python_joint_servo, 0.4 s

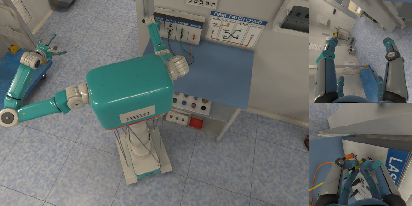R joints 48 6 13 62 -25 -74 83, 680 -372 131, 53 -41 -74, -4 -89 46, 9, tips 0 -15 121, 6 0 117, 0 7 118, -14 0 121. L joints -13 83 45 137 89 -58 92, 383 357 428, 80 -37 -47, -54 -79 -30, 126, tips 0 73 123, 73 0 123, 0 -73 123, -73 0 123. Torso joints 543. Base. Camera -652 70 1364, 47 -14 -87, -30 -95 -1
right.servo_j([0.843, 0.101, 0.232, 1.080, -0.435, -1.293, 1.447])
right.gripper.move(0.009)
right.move_thumb(0.000, -0.015, 0.121)
right.move_index(0.006, 0.000, 0.117)
right.move_middle(0.000, 0.007, 0.118)
right.move_ring(-0.014, 0.000, 0.121)
left.servo_j([-0.221, 1.449, 0.780, 2.396, 1.555, -1.005, 1.598])
left.gripper.move(0.126)
left.move_thumb(0.000, 0.073, 0.123)
left.move_index(0.073, 0.000, 0.123)
left.move_middle(0.000, -0.073, 0.123)
left.move_ring(-0.073, 0.000, 0.123)
torso.move(0.543)
base.move(0.000, 0.000, 0.000)

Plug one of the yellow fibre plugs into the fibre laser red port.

right.servo_j([0.853, 0.108, 0.235, 1.057, -0.433, -1.279, 1.450])
right.gripper.move(0.000)
right.move_thumb(0.000, 0.001, 0.111)
right.move_index(-0.007, 0.000, 0.108)
right.move_middle(0.000, -0.007, 0.107)
right.move_ring(0.009, 0.001, 0.106)
left.servo_j([-0.219, 1.452, 0.777, 2.395, 1.554, -1.003, 1.600])
